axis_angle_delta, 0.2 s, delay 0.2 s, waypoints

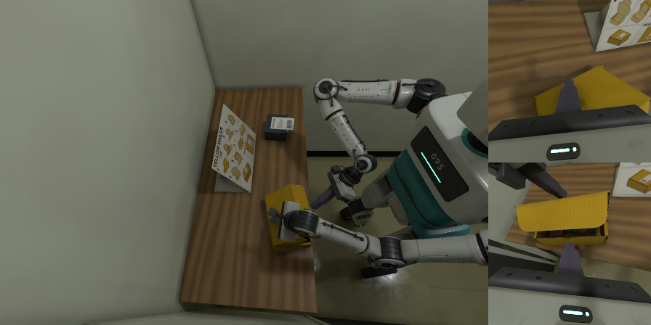R 428 -41 106, 62 20 -76, -9 -95 -32, 0. L 605 -12 108, 32 -34 -89, -35 -91 22, 0. Base. Camera 660 260 1061, 2 -51 -86, -98 15 -11

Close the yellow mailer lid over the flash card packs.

right position: 2.7 -1.5 4.2; rotation: 0.90 0.40 -0.20 9.3; gripper: 0.0
left position: 0.0 0.0 0.0
base: 0.0 0.0 0.0
